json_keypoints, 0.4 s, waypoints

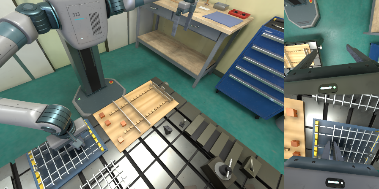R 603 -383 37, -1 0 -100, -3 -100 0, 13. L 480 449 300, 0 0 -100, 0 100 0, 128. Base. Camera 907 -340 662, -42 48 -77, 69 72 8
{"right": {"points": [604.2, -383.0, 157.1, 604.0, -366.8, 37.1, 603.0, -399.4, 37.1]}, "left": {"points": [480.5, 448.7, 420.2, 480.1, 522.7, 300.1, 480.2, 374.7, 300.2]}, "base": [0.0, 0.0, 0.000]}

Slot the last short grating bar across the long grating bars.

{"right": {"points": [604.6, -369.1, 201.2, 605.4, -352.9, 81.2, 604.2, -385.4, 81.2]}, "left": {"points": [480.5, 449.1, 420.0, 480.2, 523.1, 300.0, 480.3, 375.1, 300.0]}, "base": [0.0, -0.1, 0.001]}
